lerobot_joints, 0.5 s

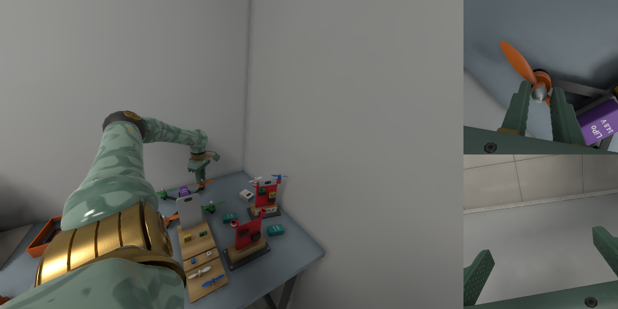R joints 153 80 -139 124 -116 105 -172, 398 -380 137, 0 0 -100, 0 100 0, 110. L joints 17 106 -38 76 137 -75 120, 337 688 61, 0 0 -100, -82 -58 0, 22. Torso joints 239. Base. Head 60 26. Camera 155 79 503, 45 78 -44, 86 -50 0
{"right_j1.pos": 152.5, "right_j2.pos": 79.7, "right_j3.pos": -138.7, "right_j4.pos": 124.4, "right_j5.pos": -116.0, "right_j6.pos": 104.6, "right_j7.pos": -172.1, "right_grip.pos": 100, "left_j1.pos": 17.3, "left_j2.pos": 105.9, "left_j3.pos": -38.3, "left_j4.pos": 75.9, "left_j5.pos": 136.9, "left_j6.pos": -75.3, "left_j7.pos": 120.1, "left_grip.pos": 20, "t1.pos": 238.5, "forward.pos": 0.0, "left.pos": 0.0, "turn_left.pos": 0.0, "pan.pos": 59.8, "tilt.pos": 26.2}

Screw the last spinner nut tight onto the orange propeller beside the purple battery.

{"right_j1.pos": 152.6, "right_j2.pos": 79.7, "right_j3.pos": -138.7, "right_j4.pos": 124.5, "right_j5.pos": -116.0, "right_j6.pos": 104.6, "right_j7.pos": -172.1, "right_grip.pos": 100, "left_j1.pos": 10.6, "left_j2.pos": 108.4, "left_j3.pos": -36.2, "left_j4.pos": 75.6, "left_j5.pos": 140.9, "left_j6.pos": -71.9, "left_j7.pos": 147.9, "left_grip.pos": 18, "t1.pos": 238.5, "forward.pos": 0.0, "left.pos": 0.0, "turn_left.pos": 0.0, "pan.pos": 59.8, "tilt.pos": 26.3}
